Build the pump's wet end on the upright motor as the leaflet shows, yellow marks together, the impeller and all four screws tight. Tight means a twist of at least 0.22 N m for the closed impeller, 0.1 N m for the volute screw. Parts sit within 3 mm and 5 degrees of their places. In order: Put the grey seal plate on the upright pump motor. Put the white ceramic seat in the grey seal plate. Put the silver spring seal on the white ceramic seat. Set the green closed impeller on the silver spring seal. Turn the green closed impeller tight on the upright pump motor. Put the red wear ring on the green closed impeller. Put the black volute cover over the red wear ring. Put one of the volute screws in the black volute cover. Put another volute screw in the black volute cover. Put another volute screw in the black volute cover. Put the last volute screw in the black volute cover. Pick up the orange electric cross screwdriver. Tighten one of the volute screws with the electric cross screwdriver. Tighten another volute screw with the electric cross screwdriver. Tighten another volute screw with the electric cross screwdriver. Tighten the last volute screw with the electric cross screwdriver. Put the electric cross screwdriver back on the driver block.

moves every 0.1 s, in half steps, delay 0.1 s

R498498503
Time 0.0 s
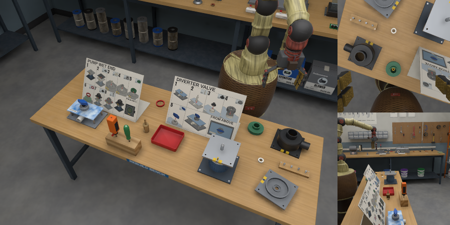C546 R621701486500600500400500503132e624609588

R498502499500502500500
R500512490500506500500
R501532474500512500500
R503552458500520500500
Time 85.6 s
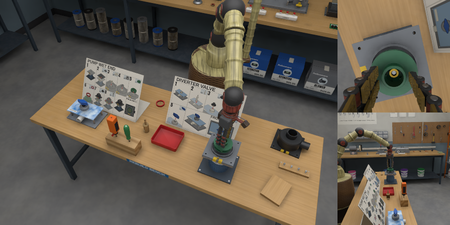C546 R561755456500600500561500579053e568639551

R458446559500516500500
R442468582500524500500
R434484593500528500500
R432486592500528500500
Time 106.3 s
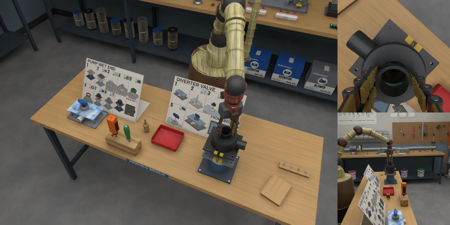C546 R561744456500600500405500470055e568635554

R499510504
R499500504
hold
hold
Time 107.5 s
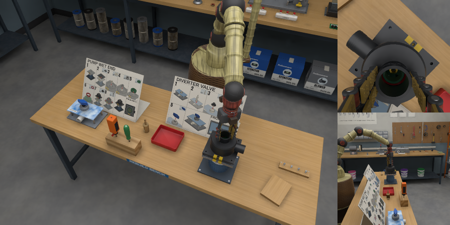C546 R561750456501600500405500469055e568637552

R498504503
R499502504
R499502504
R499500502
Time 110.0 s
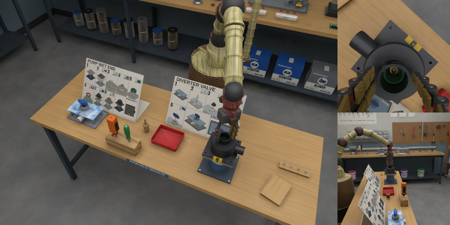C546 R562749456501600500405501469066e568638552

R553440501500484500460
R590472498500476500460
R611494496500470500500
R616504496500468500500
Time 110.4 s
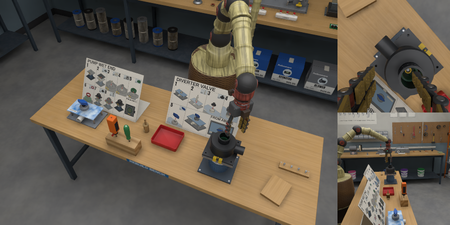C546 R575739455500600500410500457063e572634555

R609522499498470499463
R603538500500472497500
R599548499500472497500
R597550498498472499500
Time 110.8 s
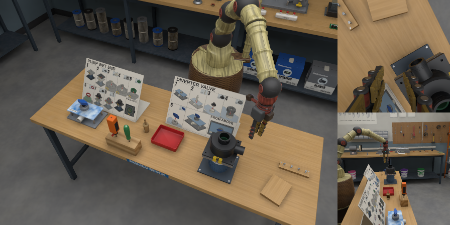C546 R598746454500600500421500438030e582637552

R597552498498472499500
R596554499498472499500
R595556501501474498500
R594558498500474497500
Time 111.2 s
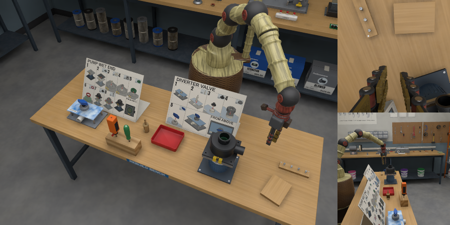C546 R622759454500600500437500422023e595646546

R588564496498474499500
R582572499498476499500
R570582501498480499500
R559590500498484499500
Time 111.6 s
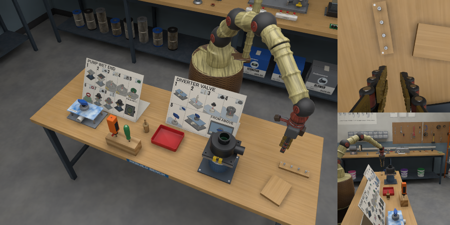C546 R638772453500600500450500413023e603654542

R543590501498486499500
R530584502498490499500
R514560500
R504536501
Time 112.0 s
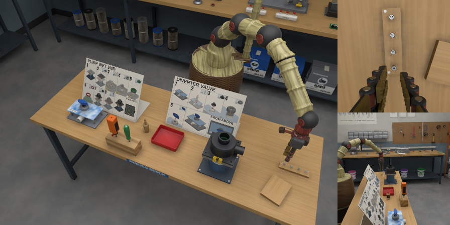C546 R647792453499600500458500409023e611668536

R499512502
hold
hold
hold
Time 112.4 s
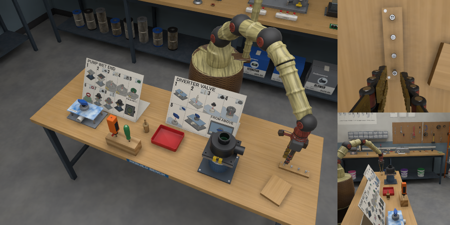C546 R647794453500600500458500409022e611669535

R494506501
R494516501
R493526500
R494528498500498500478
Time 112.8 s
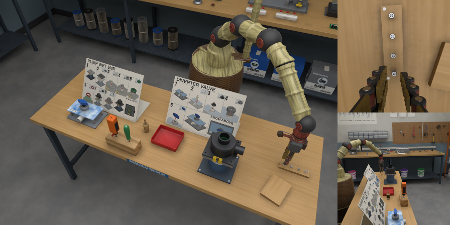C546 R647797452500600500458500409023e611670535

R496526499
R498518503
R498506503
R498498503
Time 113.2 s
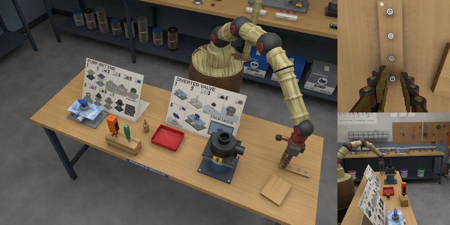C546 R646803452500600500459500409021e612674533

hold
hold
hold
hold
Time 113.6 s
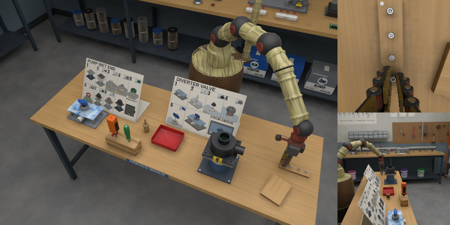C546 R646803452500600500459500409008e612674533

hold
hold
hold
R498494503
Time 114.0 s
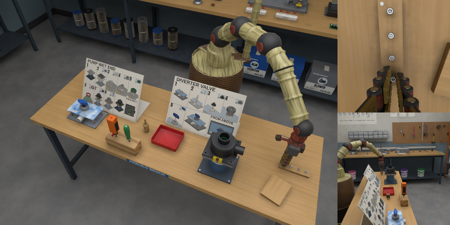C546 R646803452500600500459500409007e612674533

hold
hold
hold
R499482502
R499466502
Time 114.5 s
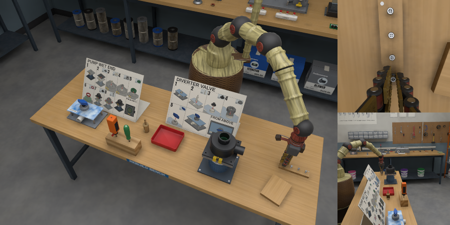C546 R646803452500600500459500409007e612674533

R494436501498504499500
R486414502501506498500
R475394497501510498500
R465390495502514501500
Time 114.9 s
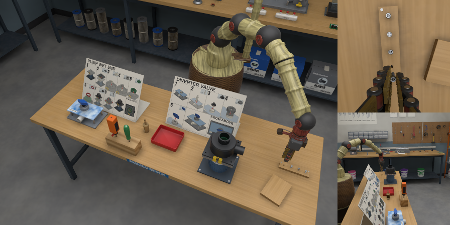C546 R644786452501600499455500411007e608663537

R453390491502520501500
R444396489500524500500
R429408486500532500500
R414420483502538501500
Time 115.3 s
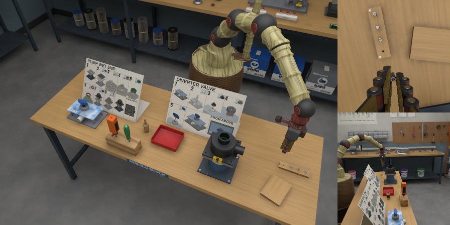C546 R635767450501600499443499418007e603655541

R403436481503542500500
R397450479500546500500
R393454478500548500500
R393454481500548500500
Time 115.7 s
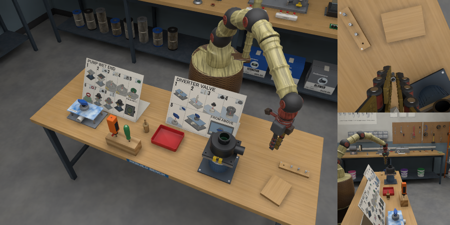C546 R612754444501600499418500443007e590648542

R393456481500546500500
R392460480500548503500
R389468477500548503500
R389482477500550500500
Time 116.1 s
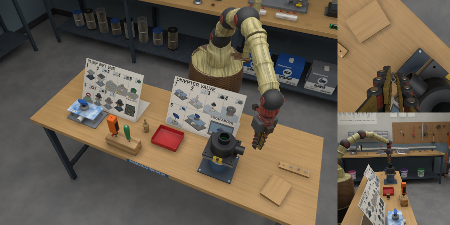C546 R592747440500600500404500471007e583647541

R390506478500548500500
R400528483499544502500
R434558490499530502500
R471574496
